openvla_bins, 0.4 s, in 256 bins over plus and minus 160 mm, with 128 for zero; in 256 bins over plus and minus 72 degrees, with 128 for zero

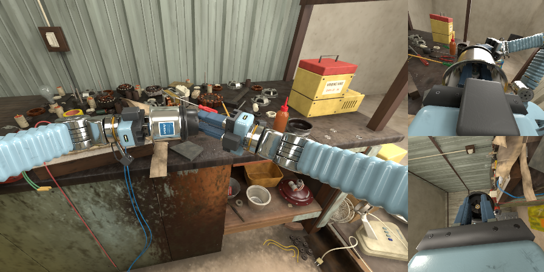R -5 -38 454, -87 -33 37, -2 77 63, 24. L -73 -32 441, 98 -10 15, 18 54 -82, 20. Camera 416, 0 -82 -57

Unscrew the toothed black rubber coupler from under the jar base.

124 129 126 128 128 128 58 128 128 128 128 128 128 30
